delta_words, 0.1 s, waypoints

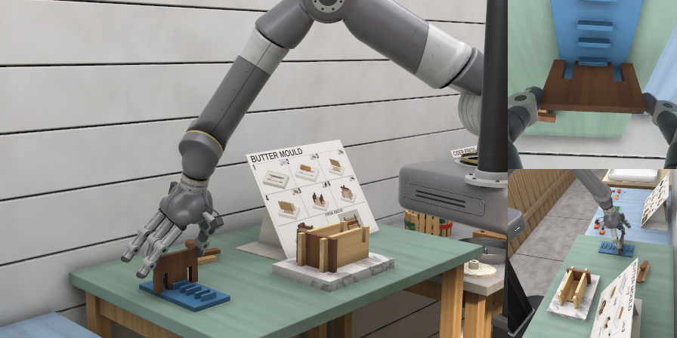R -172 445 1454, -25 93 26, -72 0 -69, 109, tips 0 -67 176, 30 110 168, 0 65 179, -30 110 168. Base. Camera 533, 0 17 99, 100 0 0

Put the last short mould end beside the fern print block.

R right 0 tipnear 1 cw 1 close 14t500524500i500489507m500461497r500489507 B500500500
